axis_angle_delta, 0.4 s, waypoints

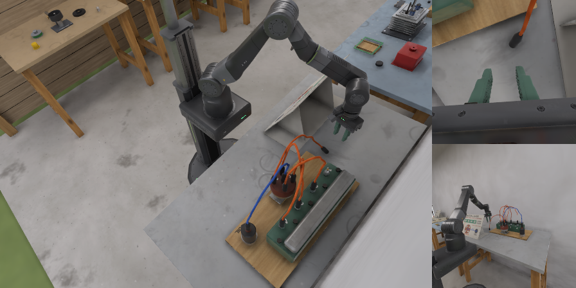R 615 181 994, 0 -9 -100, -98 20 -2, 35. Base. Camera 873 -585 1976, -50 32 -80, 68 72 -14

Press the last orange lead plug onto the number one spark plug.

position: 0.0 0.2 -1.5; rotation: -0.02 0.21 -0.98 4.4
base: 0.0 0.0 0.0
